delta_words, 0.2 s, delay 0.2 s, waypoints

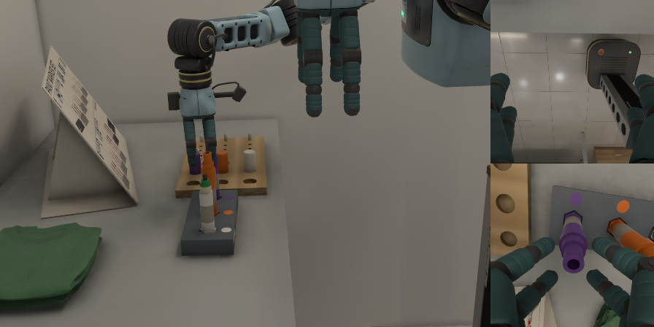R -103 435 1168, 0 100 0, 13 0 -99, 34, tips 19 -24 131, 19 26 131, -19 22 131, -19 -23 131. L 80 183 685, 0 100 0, 2 0 100, 112, tips 19 66 131, 19 -66 131, -19 -66 131, -19 66 131. Base. Camera 560, -2 37 93, 100 4 0

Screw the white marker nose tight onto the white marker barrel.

R up 14 close 4t500500500i500496500m500500500r500500500 L right 0 tipaway 0 B500500500
